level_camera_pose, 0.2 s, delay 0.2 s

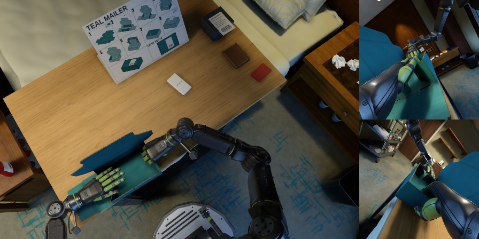R -104 1097 176, -28 96 -11, -79 -29 -53, 4, tips 15 39 122, 21 58 125, 4 58 125, -12 60 121, -26 62 110. L -268 1122 58, 57 78 26, -62 62 -48, 28, tips 51 -105 75, 27 -143 97, 5 -154 102, -18 -145 98, -40 -123 86. Base. Camera 1125, 0 95 30, 100 -1 0
R474774294472596489421471447004t500500500i500500500m500500500r500500500l500500500 L433781265557578526438562452028t500500500i500500500m500500500r500500500l500500500 B500500500

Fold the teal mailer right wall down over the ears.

R474777294457588480427453450000t500508498i500496499m501495498r500498499l500500499 L433782264558578524438562451029t501501500l499499496
